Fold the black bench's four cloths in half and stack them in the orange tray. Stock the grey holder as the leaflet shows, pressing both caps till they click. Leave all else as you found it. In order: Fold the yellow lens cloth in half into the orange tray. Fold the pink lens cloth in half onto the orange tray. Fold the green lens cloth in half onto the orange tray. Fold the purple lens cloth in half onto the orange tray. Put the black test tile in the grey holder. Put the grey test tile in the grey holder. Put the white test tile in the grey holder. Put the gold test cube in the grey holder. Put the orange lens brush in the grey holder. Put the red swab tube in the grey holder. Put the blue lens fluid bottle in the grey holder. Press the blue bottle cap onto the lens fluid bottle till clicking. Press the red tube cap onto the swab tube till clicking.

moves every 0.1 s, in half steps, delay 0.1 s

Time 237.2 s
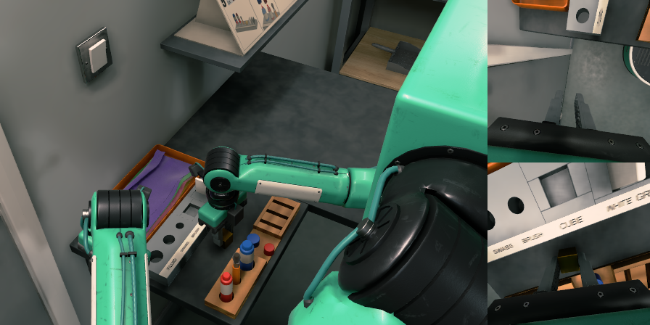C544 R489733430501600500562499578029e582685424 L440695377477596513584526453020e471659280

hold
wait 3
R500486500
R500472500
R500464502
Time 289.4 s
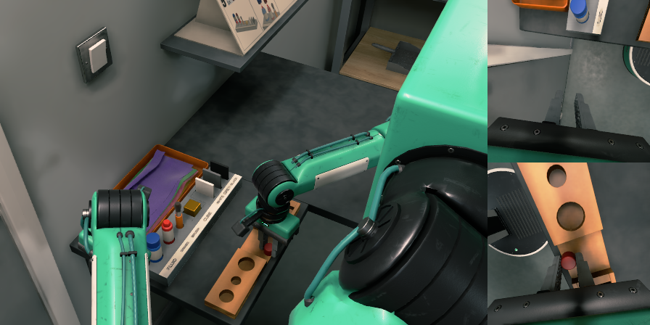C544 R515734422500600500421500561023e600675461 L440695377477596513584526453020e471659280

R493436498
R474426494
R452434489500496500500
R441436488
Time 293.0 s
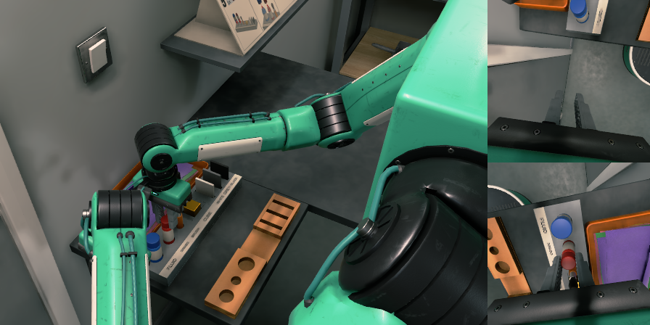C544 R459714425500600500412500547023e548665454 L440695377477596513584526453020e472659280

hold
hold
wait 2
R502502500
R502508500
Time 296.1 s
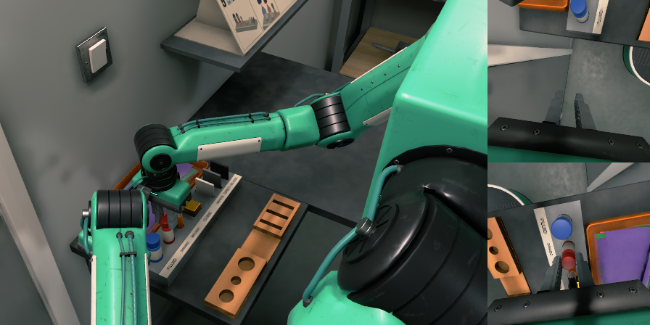C544 R459714424500600500412500547023e547665453 L440695377477596513584526453020e471659280

hold
R502500500500500500517
hold
hold
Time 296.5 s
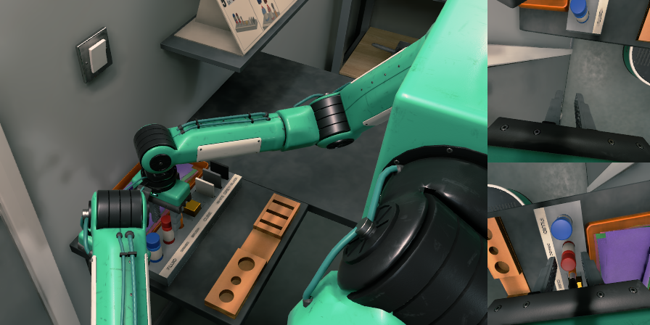C544 R459714424500600500412500547040e547665453 L440695377477596513584526453020e472659280

hold
R502488501
R502454501
R502428500
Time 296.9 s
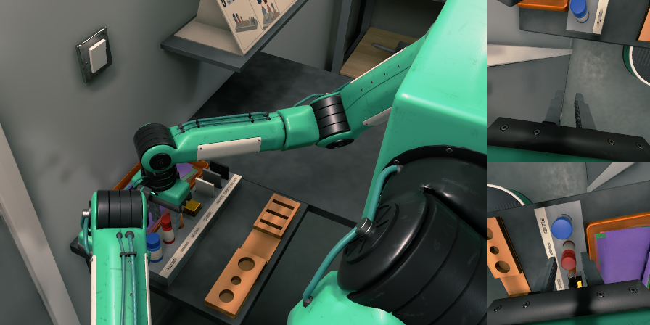C544 R459711424500600500412500547040e547664454 L440695377477596513584526453020e472659280

R502446500
hold
R502498501
hold
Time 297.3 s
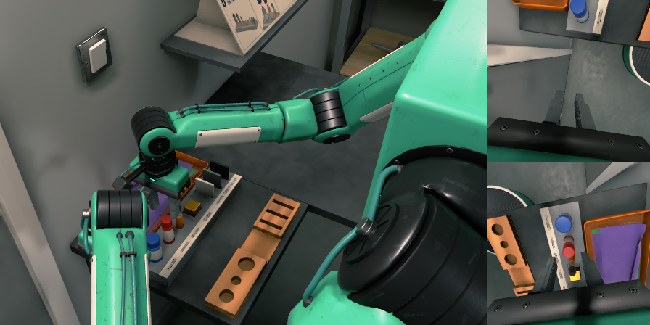C544 R459704424500600500412500547040e546663455 L440695377477596513584526453020e472659280

R510492500500504500530 L502498500500500500530
R544468493500518500500
R572450491500530500530 L502498501500500500532
R579458501502536500500e549520515
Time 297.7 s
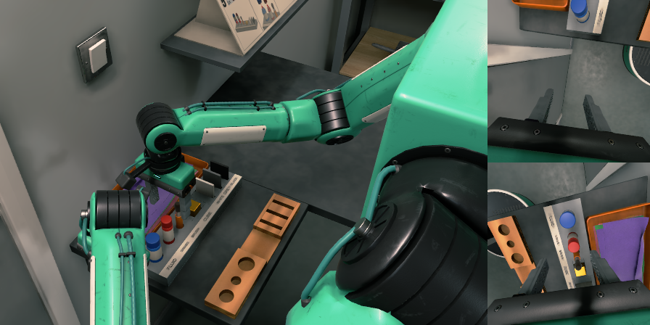C544 R464700423500600500416500554077e548664456 L440695377477597513584526453059e471659280

R570478516502536500508e546504536 L504496501500500500512
R563488524500536500500e544490553 L502498500
R561490524500536500508e543484559 L500500500500500500512
R563490524500536500500e542480562 L502500500
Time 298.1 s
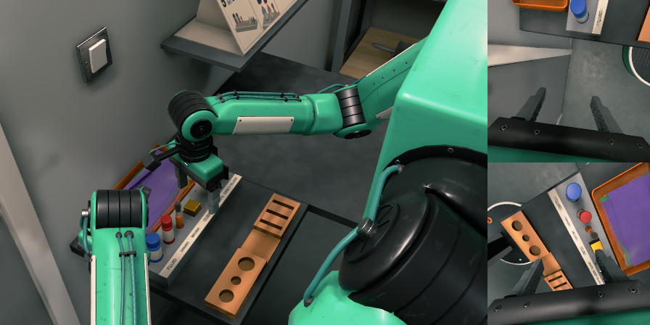C544 R479695427500600501435499576094e561665465 L440695377477597513584526453086e471659280

R563490524500536500508e542476562 L504498499500500502512
R563488522500536498500e541470560
R563488522500534498508e541466558 L502498500500500500512
R561488522500534500500e541462560
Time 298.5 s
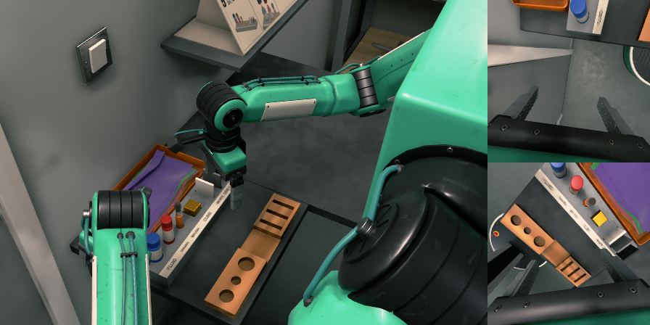C544 R492693432500600501457499590110e570659478 L440695377477596513584527453110e472659280

R554492520500532500500e538464553
R536494512500520498500e522478532
L502498500
hold
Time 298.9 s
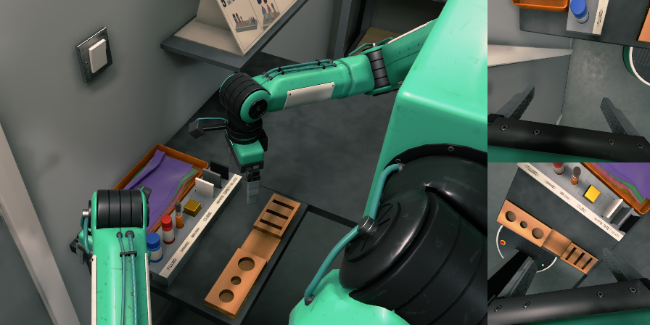C544 R500692435501600501471500596110e576655485 L440695377477596513584526453110e472659280

hold
hold
hold
hold
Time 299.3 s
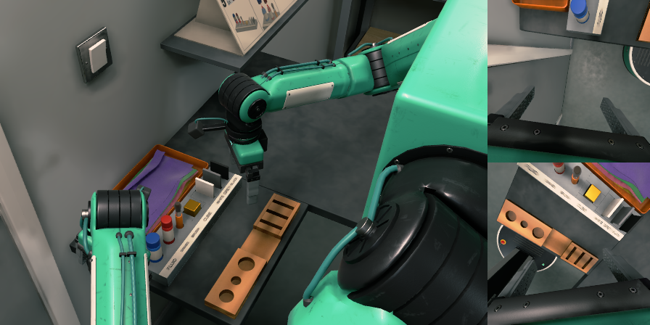C544 R500692434501600501471500596110e575655485 L440695377477596513584526453110e471659280

hold
hold
hold
hold
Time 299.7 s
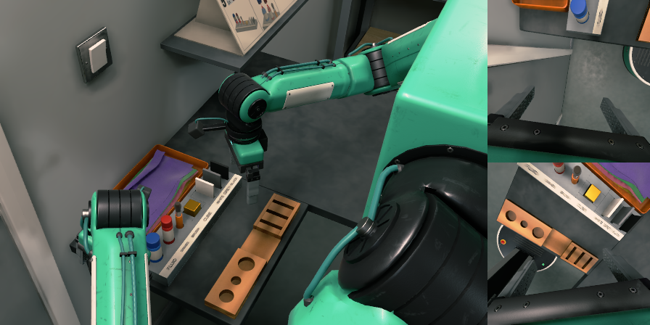C544 R500692434501600501471500596110e575655485 L440695377477596513584526453110e471659280

hold
hold
hold
hold
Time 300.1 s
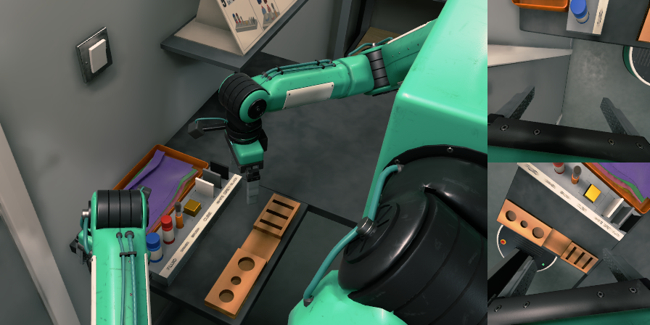C544 R500692434501600501471500596110e575655485 L440695377477596513584526453110e471659280

done
